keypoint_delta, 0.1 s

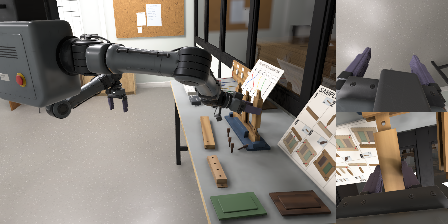R 356 410 1029, 94 33 6, -7 0 100, 44. L -312 544 1445, 0 100 0, 87 0 -50, 94. Base. Camera 578, -1 37 93, 100 4 0

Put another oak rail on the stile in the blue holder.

R500505500499500509501500491 L500500500 B500500500
